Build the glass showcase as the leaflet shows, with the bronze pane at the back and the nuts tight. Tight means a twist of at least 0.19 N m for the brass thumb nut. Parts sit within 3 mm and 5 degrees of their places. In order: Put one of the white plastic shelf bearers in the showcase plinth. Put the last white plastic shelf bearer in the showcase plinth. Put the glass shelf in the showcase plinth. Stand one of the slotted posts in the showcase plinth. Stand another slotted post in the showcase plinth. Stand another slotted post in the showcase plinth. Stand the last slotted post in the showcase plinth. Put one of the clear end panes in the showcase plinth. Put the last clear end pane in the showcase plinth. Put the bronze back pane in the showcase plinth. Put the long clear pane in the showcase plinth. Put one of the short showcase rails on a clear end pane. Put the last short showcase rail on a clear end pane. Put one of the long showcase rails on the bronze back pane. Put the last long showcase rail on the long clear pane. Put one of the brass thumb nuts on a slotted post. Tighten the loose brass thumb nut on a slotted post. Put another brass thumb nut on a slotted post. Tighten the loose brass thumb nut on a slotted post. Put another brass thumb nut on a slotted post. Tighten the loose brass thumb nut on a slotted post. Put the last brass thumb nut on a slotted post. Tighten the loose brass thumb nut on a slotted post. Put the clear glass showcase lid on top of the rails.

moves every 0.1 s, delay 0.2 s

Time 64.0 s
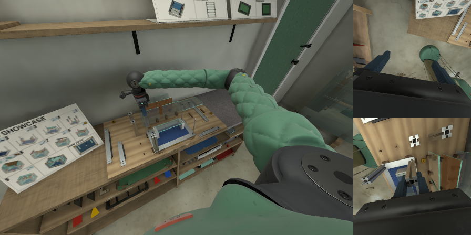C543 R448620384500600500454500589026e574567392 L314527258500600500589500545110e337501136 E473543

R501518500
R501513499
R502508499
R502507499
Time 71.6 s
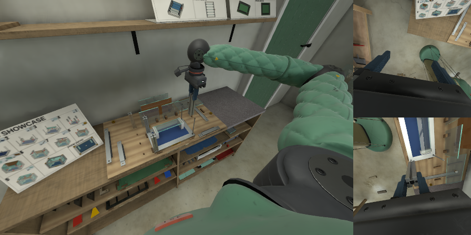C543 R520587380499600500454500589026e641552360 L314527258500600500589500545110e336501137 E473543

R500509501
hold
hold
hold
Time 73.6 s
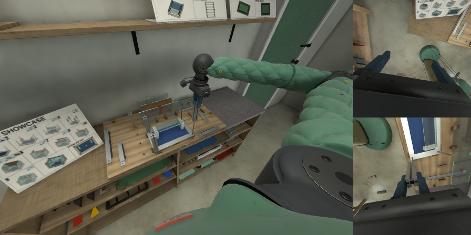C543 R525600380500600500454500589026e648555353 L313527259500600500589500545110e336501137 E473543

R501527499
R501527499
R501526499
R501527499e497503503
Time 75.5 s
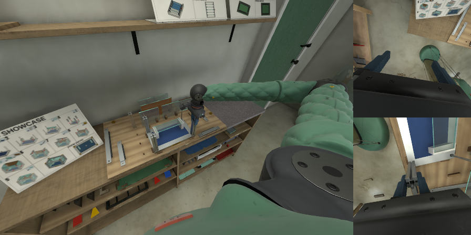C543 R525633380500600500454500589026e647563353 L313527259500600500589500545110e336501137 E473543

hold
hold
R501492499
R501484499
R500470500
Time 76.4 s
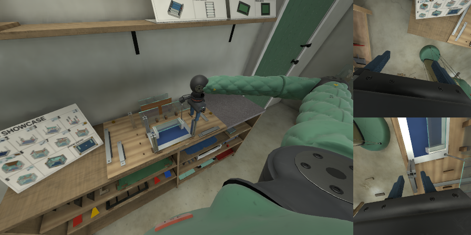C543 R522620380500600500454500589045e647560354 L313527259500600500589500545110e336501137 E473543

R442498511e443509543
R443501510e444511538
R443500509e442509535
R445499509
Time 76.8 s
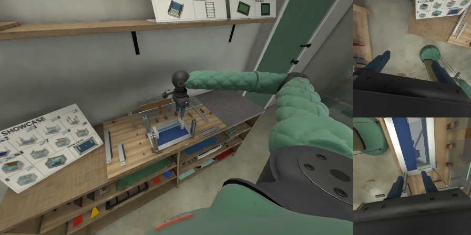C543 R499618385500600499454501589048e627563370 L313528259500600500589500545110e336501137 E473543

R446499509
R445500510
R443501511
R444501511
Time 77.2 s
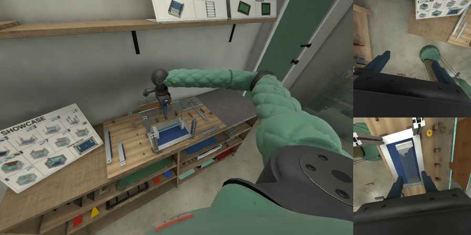C543 R474618389501600500454501589048e603566383 L314527258500600500589500545110e336501137 E473543

R444500511
R445500511e440500512
R445499510e440499509
R445499511
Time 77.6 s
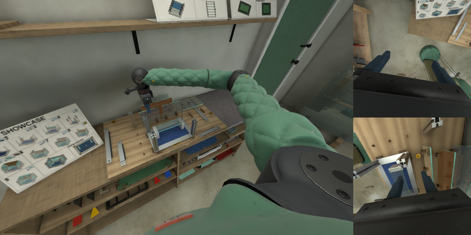C543 R448619394501600499454501589048e578569391 L314527258500600500589500545110e337501136 E473543

R447502510
R457511508
R470519506
R486521504
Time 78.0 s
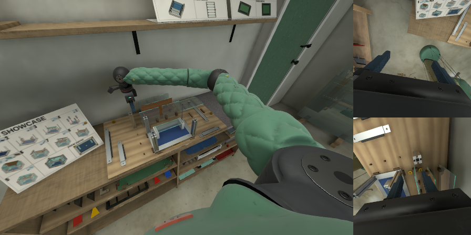C543 R424620398501600499454501589048e553569394 L314528258500600500589500545110e337501136 E473543

R498515502
R503508500
hold
hold
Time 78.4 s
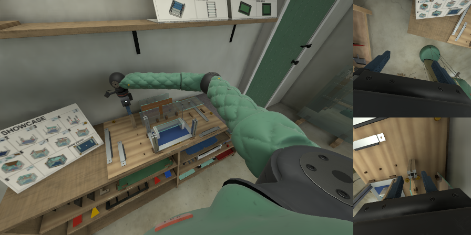C543 R418628400500600500454500589048e545573393 L315527258500600500589500545110e338500136 E473543

hold
hold
hold
R502498501
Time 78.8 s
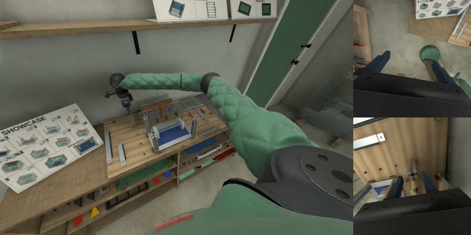C543 R418629400500600500454500589048e545573393 L315527258500600500589500545110e337501136 E473543

R503498501
hold
hold
hold
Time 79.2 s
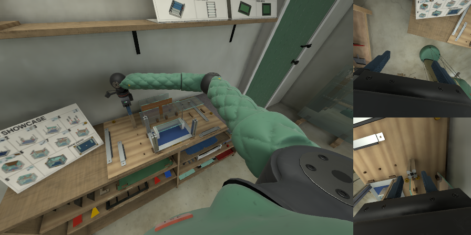C543 R418629400500600500454500589048e545573393 L315527258500600500589500545110e338501136 E473543

R501504499
R502510499
R502515499
R502517500
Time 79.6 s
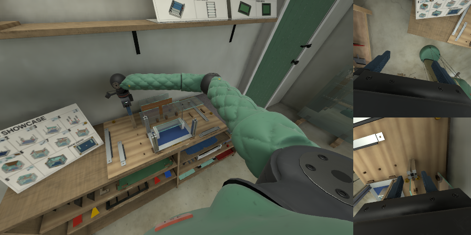C543 R418630400500600500454500589048e545573393 L315527258500600500589500545110e338501136 E473543

R501515500
R501511499
R501505499
hold
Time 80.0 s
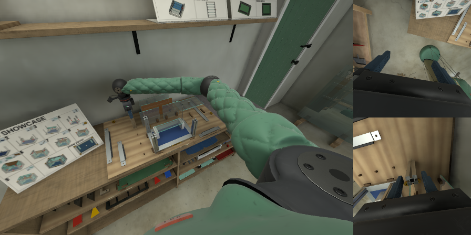C543 R418637400500600500454500589048e545577392 L315527258500600500589500545110e337501136 E473543

hold
R502498499500500501460
R502498500500500500460
R502499500500501500460
R501499499500500500475
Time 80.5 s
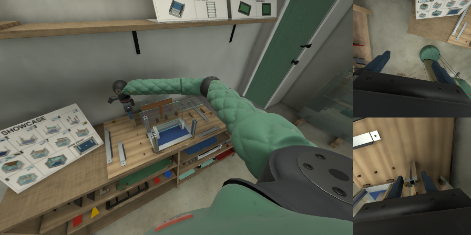C543 R418638400500600500454500589045e545578392 L315527258500600500589500545110e338501136 E473543

hold
hold
hold
hold
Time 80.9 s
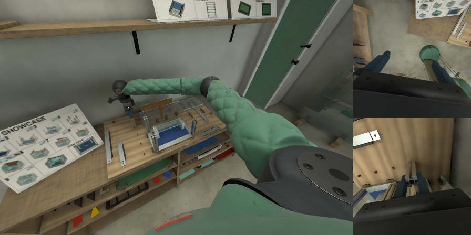C543 R418638400500600500454500589026e545578392 L315527258500600500589500545110e337501136 E473543

R501491500
R501482500
R502467499
R502455499
R501445500
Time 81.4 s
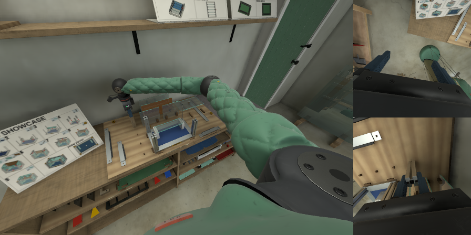C543 R418635400500600500454500589026e545576392 L315527258500600500589500545110e338501136 E473543

R503442499
R511444500
R521449503
R537464506
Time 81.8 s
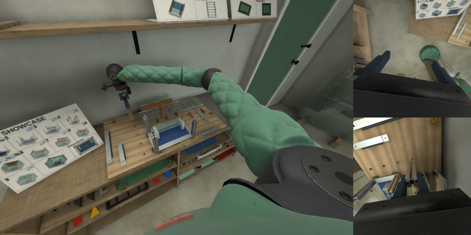C543 R419614400500600500454500589026e545566394 L315527258500600500589500545110e338501136 E473543

R551478508
R557488509
R558491510
R557492509
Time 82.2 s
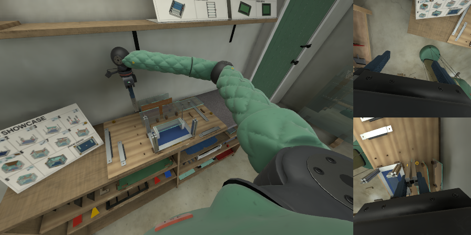C543 R433598402500600500454500589026e559559394 L315527258500600500589500545110e338501136 E473543

R555492508e546497491
R555492508e547496489
R556492508e547498487
R557493509e546500485
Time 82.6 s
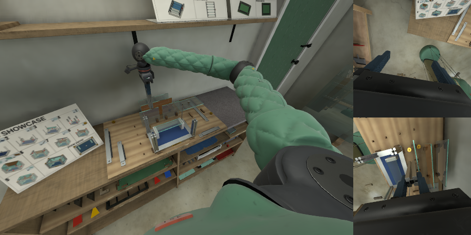C543 R457595406500600500454500589026e582558391 L314528258500600500589500545110e337501136 E473543

R558491510e545498483
R557492509e542496482
R556492508
R551492508
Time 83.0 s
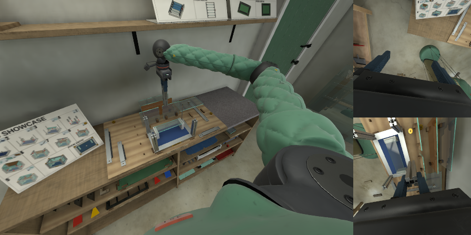C543 R481592411500600500454500589026e604557384 L314528258500600500589500545110e337501136 E473543

R546494508
R530502504
R515507501
R505506500
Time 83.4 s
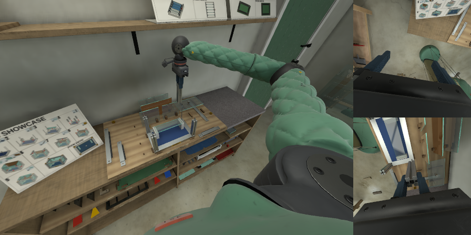C543 R503589414500600500454500589026e621555374 L314528258500600500589500545110e336501136 E473543

hold
hold
hold
hold
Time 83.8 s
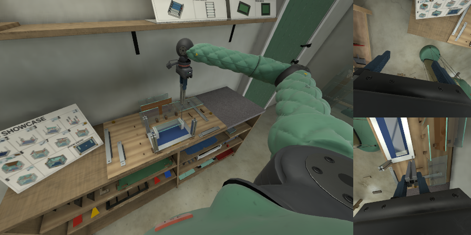C543 R507592415500600500454500589026e624556372 L314528258500600500589500545110e336501136 E473543

hold
hold
hold
hold
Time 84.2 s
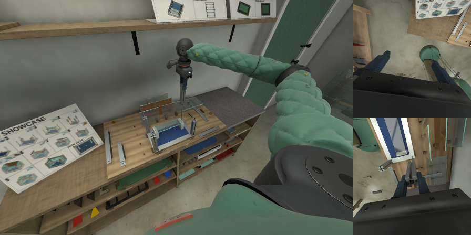C543 R507592415500600500454500589026e625556372 L314528258500600500589500545110e336501136 E473543

R501503499
R501508500
R501513500
R501516500
R501522499
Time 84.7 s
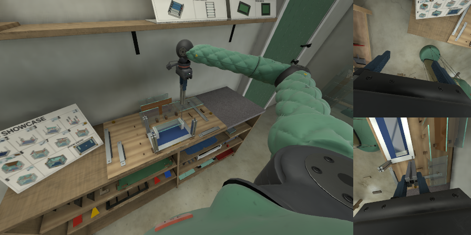C543 R507594415500600500454500589026e625557372 L314528258500600500589500545110e336501136 E473543

R502526499
R502526499e500506500
R501527499
R501527500
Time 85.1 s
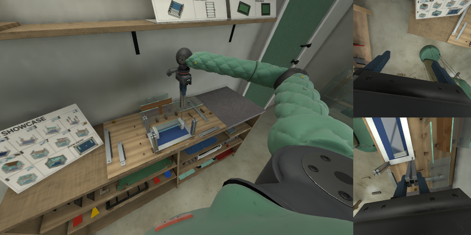C543 R507603415500600500454500589026e625560372 L314528258500600500589500545110e336501136 E473543

R501527500
R501526499
R501527499
R501526499
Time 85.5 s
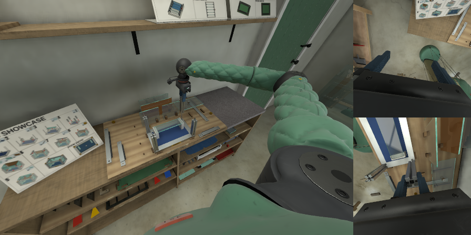C543 R507616415500600500454500589026e625563371 L314527258500600500589500545110e336501136 E473543

R501524499
R501518499
R502513499
R501508499
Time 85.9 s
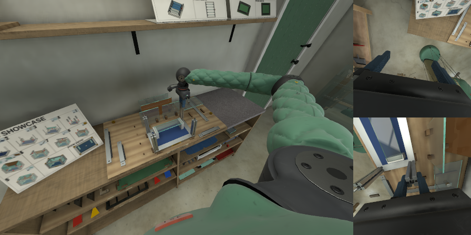C543 R507628415500600500454500589026e625567371 L314527258500600500589500545110e336501136 E473543

R501507499500500501500
R501504499
hold
hold
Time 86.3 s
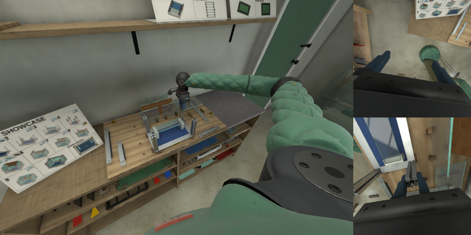C543 R507633415500600500454500589026e625569371 L314527258500600500589500545110e336501136 E473543

R500499499500500501518
hold
hold
hold
hold
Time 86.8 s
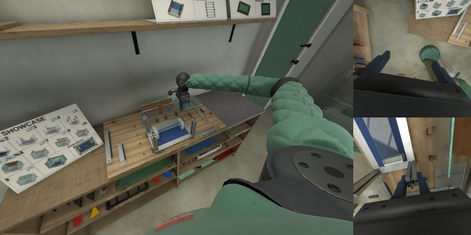C543 R507633415500600500454500589038e625569371 L314527258500600500589500545110e336501136 E473543

R502498500500500500500
hold
hold
hold
R501494499
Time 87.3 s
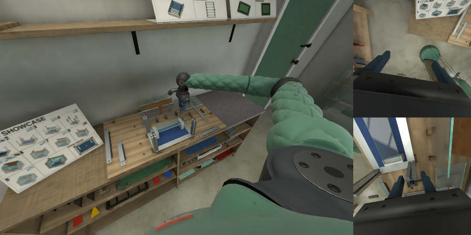C543 R507633415500600500454500589044e625569371 L314528258500600500589500545110e336501136 E473543

R501486499
R501474500e496490504
R498464502500500500484
R487463509
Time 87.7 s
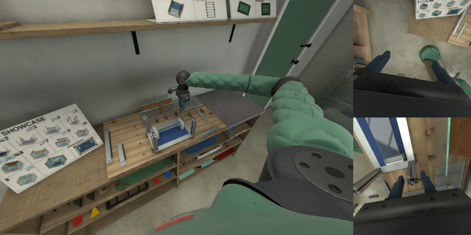C543 R507630415500600500454500589044e625568371 L314527258500600500589500545110e336501136 E473543

R473472517
R463489525
R460506527
R468520521
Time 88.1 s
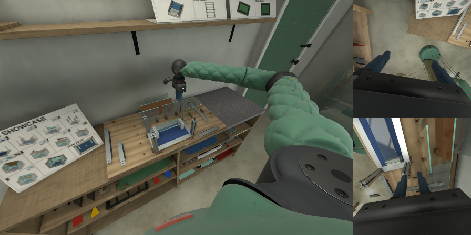C543 R498616421500600500454500589028e619564376 L314527258500600500589500545110e336501137 E473543

R480525513
R492521506
R500514501
R502507499
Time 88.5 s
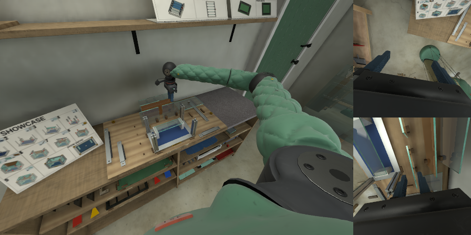C543 R486625429500600499454501589028e605568382 L314528258500600500589500545110e337501136 E473543

hold
hold
hold
hold
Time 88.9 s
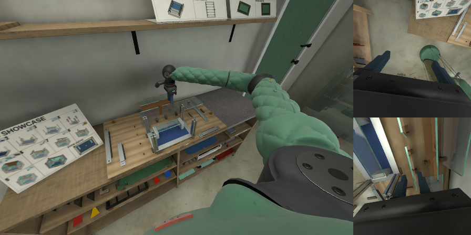C543 R485628429500600500454500589028e603570383 L314527258500600500589500545110e336501136 E473543

hold
hold
hold
R502499500
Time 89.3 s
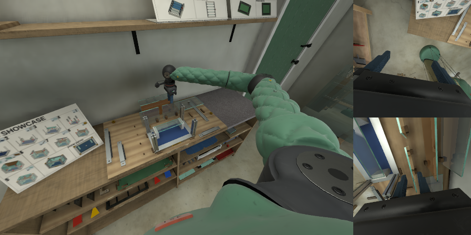C543 R486628429500600500454500589028e604570382 L314527258500600500589500545110e337501136 E473543

hold
hold
hold
R502506499e495501502
R502515499
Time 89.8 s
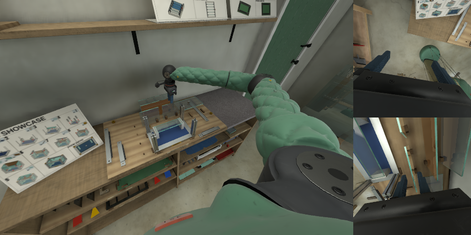C543 R486628429500600500454500589028e604570382 L314527258500600500589500545110e336501136 E473543

R502524500
R501528500
R501524500
R501516499
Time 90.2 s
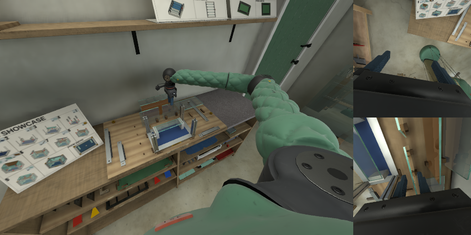C543 R486634430500600500454500589028e603572382 L314527258500600500589500545110e336501136 E473543

R502507499
hold
hold
R501499499500500500472
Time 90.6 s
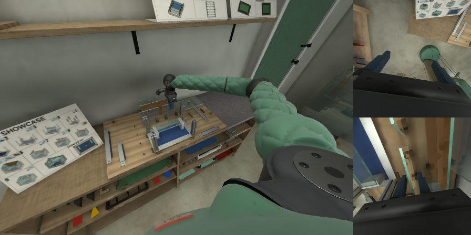C543 R486642429500600500454500589028e603575382 L314527258500600500589500545110e337501136 E473543

hold
hold
hold
hold
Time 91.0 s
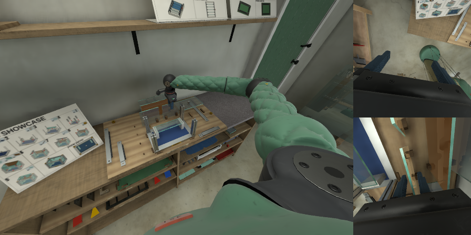C543 R486642429500600500454500589028e603575382 L314527258500600500589500545110e336501136 E473543

hold
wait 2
R502492500
R502483500
R501468499
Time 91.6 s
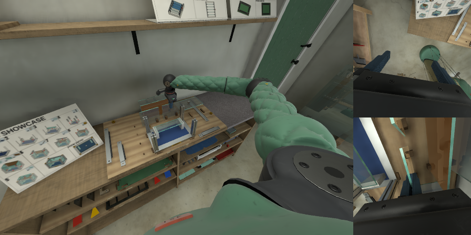C543 R486642429500600500454500589004e603575382 L314527258500600500589500545110e336501136 E473543

R501456499
R501446500
R502444499e495478505
R502443499
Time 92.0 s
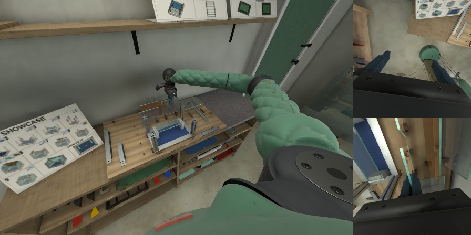C543 R486630429500600500454500589004e604570382 L314527258500600500589500545110e336501136 E473543

R503444497500502500500
R509454491500511500500
R516461484500521500500
R524474478500531501500
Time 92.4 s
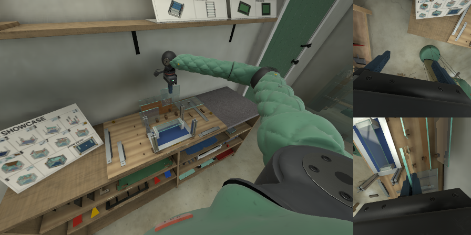C543 R486607429500600500455500589004e604561383 L314527258500600500589500545110e336501136 E473543

R528483473500539501500
R529489471499542500500e525495487
R529491470499543500500
R530491469500544500500
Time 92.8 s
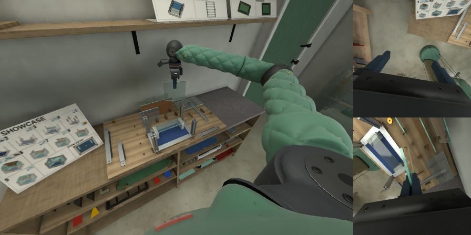C543 R495594420499600501499499600004e614557378 L314527258500600500589500545110e337501136 E473543

R530492469500543500500
R529492470499542500500
R528496472499541500500
R520511480499529500500e517500487
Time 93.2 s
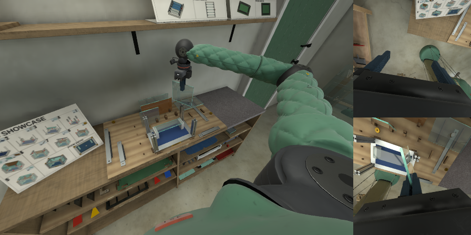C543 R507591407499600501559499580004e627555371 L314527258500600500589500545110e336501136 E473543

R512526488499516500500
R505526495500506500500
R502518498
R501508499
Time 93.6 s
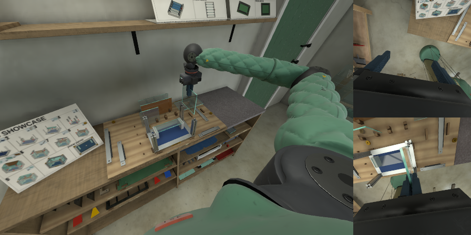C543 R515596398500600500588500547004e636555364 L314527258500600500589500545110e336501137 E473543

hold
hold
hold
hold
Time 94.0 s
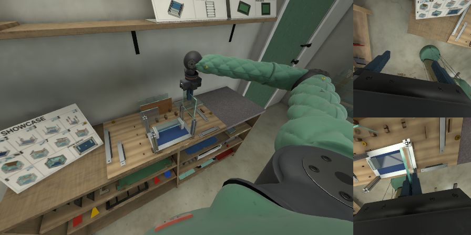C543 R516601398500600500589500546004e637557363 L314527258500600500589500545110e336501136 E473543

hold
R501499500
R500499500
hold
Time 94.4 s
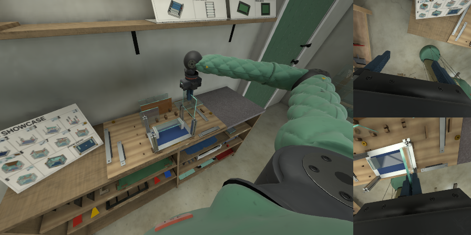C543 R516601398500600500589500546004e637557363 L314527258500600500589500545110e336501137 E473543

hold
hold
R501499499
R502501499
R502502499
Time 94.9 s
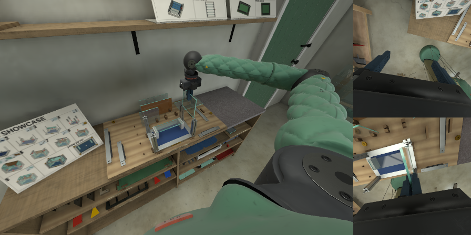C543 R515601398500600500589500546004e637557363 L314527258500600500589500545110e336501137 E473543

R501502499
R501502499
R501503499
R502502499
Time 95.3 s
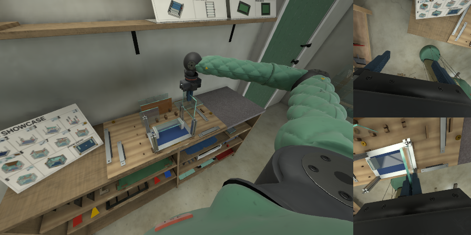C543 R516603398500600500589500546004e637557363 L314527258500600500589500545110e336501137 E473543

R501501499
R501500499
hold
hold
